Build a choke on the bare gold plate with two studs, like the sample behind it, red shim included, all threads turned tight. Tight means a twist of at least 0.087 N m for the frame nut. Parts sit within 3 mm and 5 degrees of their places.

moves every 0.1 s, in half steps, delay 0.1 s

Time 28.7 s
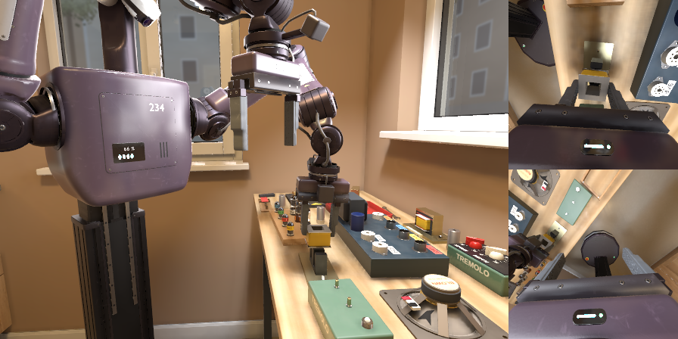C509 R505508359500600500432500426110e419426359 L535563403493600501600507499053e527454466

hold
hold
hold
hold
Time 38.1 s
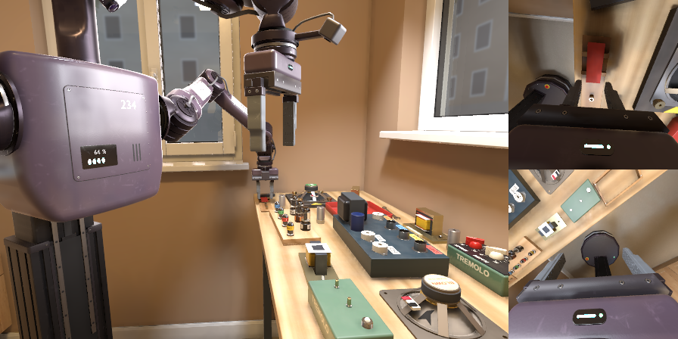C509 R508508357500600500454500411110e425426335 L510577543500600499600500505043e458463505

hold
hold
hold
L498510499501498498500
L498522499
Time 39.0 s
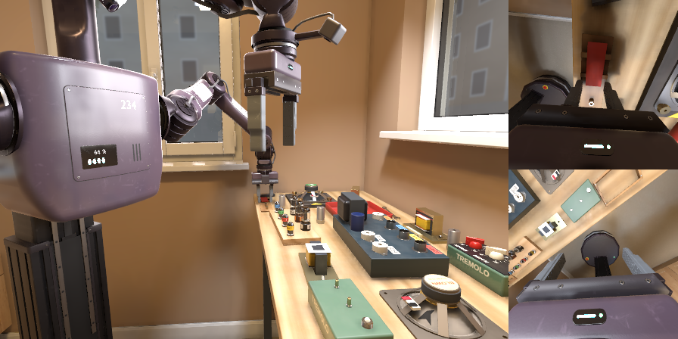C509 R508508358500600500454500411110e425426335 L509582543501600500600499506040e459465505

hold
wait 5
L500498498500500500497
hold
L498498500
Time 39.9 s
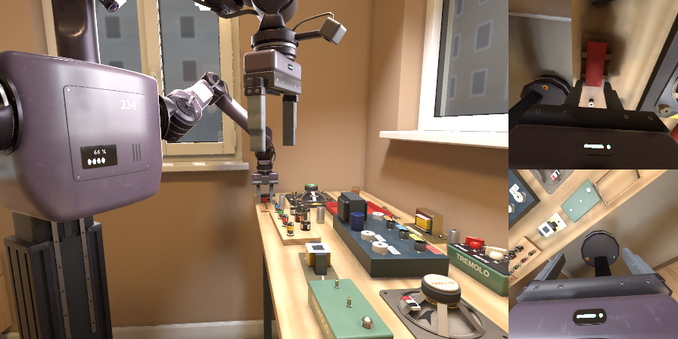C509 R508508357500600500454500411110e425426335 L510582543501600500600499506040e459465505

hold
hold
L498498499500500500497
hold
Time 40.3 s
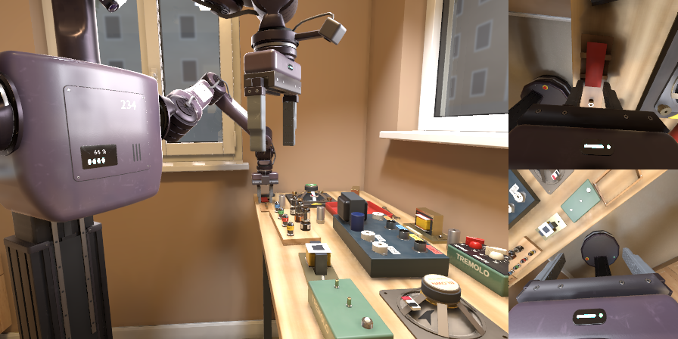C509 R508508357500600500454500411110e425426335 L510582543501600500600499506034e459465505

L498498499500500500497
hold
L498498499500500500497
hold
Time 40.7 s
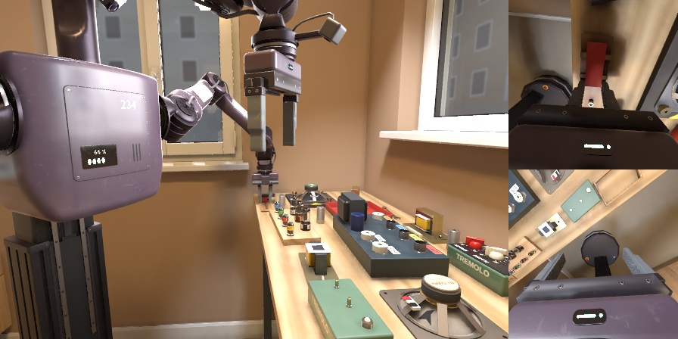C509 R508508357500600500454500411110e425426335 L510582543500600500600500506029e459466505

L498498499500500500497
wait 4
L497470497500508500500
L498438492500520500500
L502410475502536500500
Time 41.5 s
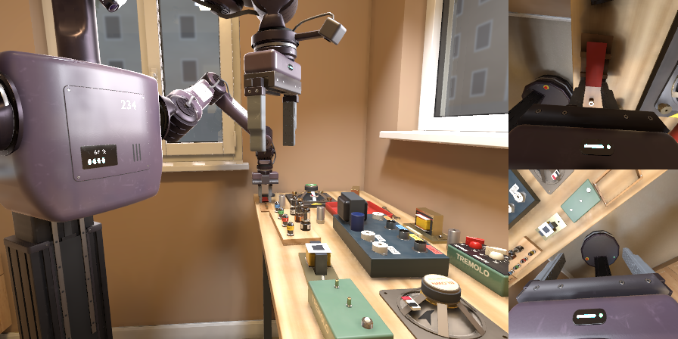C509 R508508358500600500454500411110e425426335 L510578542500600500600500501029e458461504

L505398449500552500500
L511406421500564500500
L518428400500572500500
L521450387498578500500
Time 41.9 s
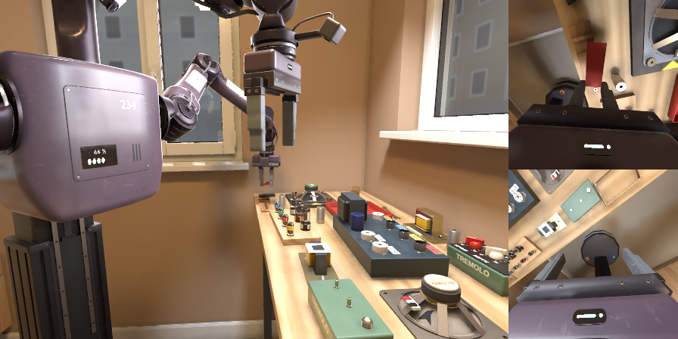C509 R507508357500600500454500411110e425426335 L512558529501600501592500460029e453446495

L521468379498580500500e495474479
L520482375498584500500e491504504
L521490375500588500500e498526523
L521496375500590500500e519522516
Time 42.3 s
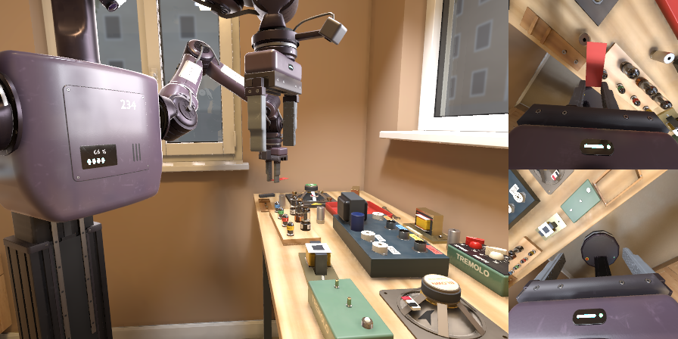C509 R508508357500600500454500411110e425426335 L517552503500600500551500414029e451445494

L521502375500592500500
L521504375498592500500
L523502372498592500500
L521504373498592500500
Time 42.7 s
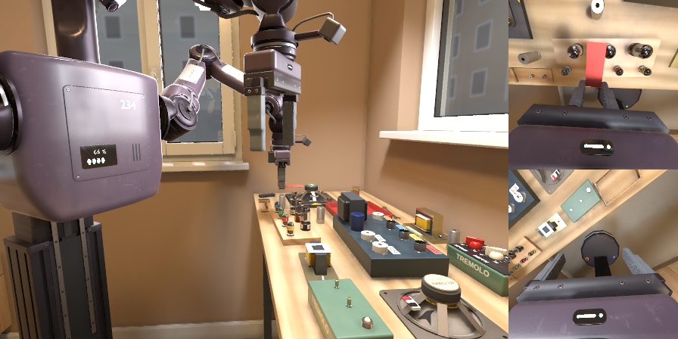C509 R508508357500600500454500411110e425426335 L523552475500600500482500402029e461445493

L521504375500590500500
L521504375500586500500e583500460
L521506375498582500500e584494443
L523510374498578500500
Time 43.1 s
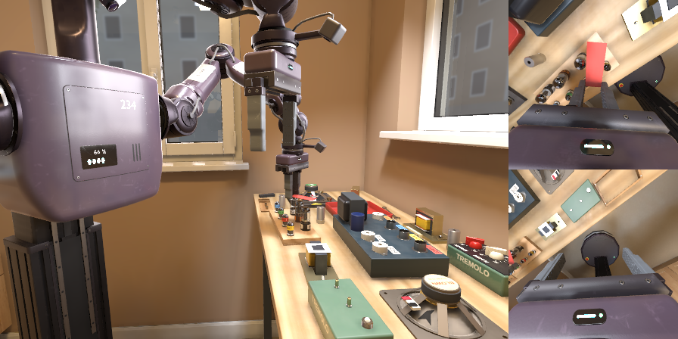C509 R508508358500600500454500411110e425425335 L529554448500600501424500435029e478445484

L523516374498574500500e585508429
L522528377498568500500e586528434
L520538385498560499500e585546439
L513548422498542499500e570554457
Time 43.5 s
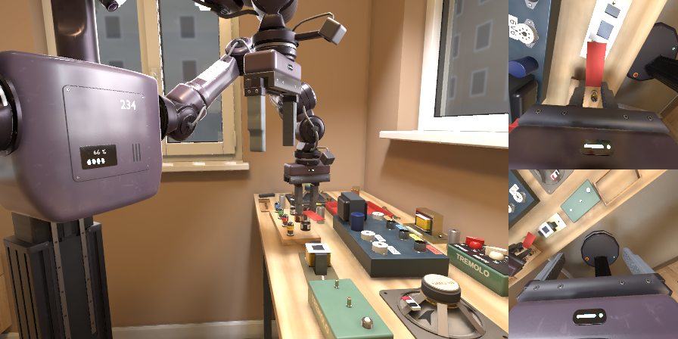C509 R508508357500600500454500411110e425426335 L534559421499600501401499484029e497450469

L506552459498526499500e547544473
L502538485498512499500e527526483
L501520496
hold
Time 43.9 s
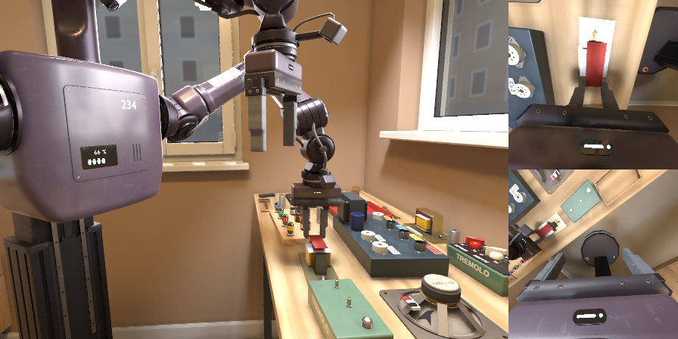C509 R508508358500600500454500411110e425425335 L536569412499600500400499501029e504456465

L498500500
hold
hold
hold
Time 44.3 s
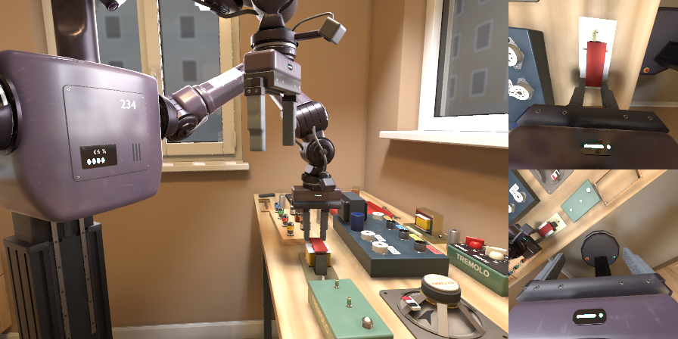C509 R508508357500600500454500411110e425425335 L536570412499600500400499501029e504456465

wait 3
L498504499500502500500
L498510499500504502500
L498508499
L498504500
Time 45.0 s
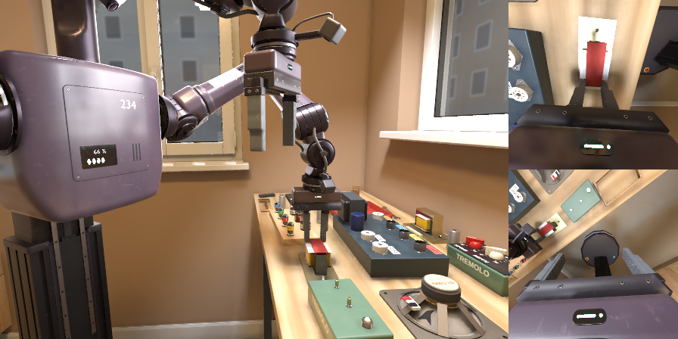C509 R508508357500600500454500411110e425425335 L536571412498600500400498503029e505457464

L498502500
hold
hold
hold
